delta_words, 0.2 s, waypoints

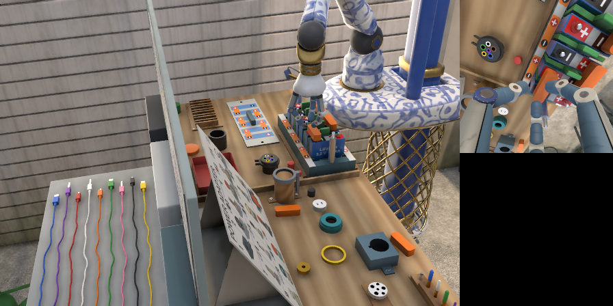R 191 683 1214, 1 100 0, 99 -1 11, 29, tips 0 -22 147, 20 12 147, -19 11 147. Base. Camera 838, -3 54 84, 100 5 0

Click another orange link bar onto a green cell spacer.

R left 16 up 7 away 3 cw 13 close 9t500505500i495497500m505497500 B500500500
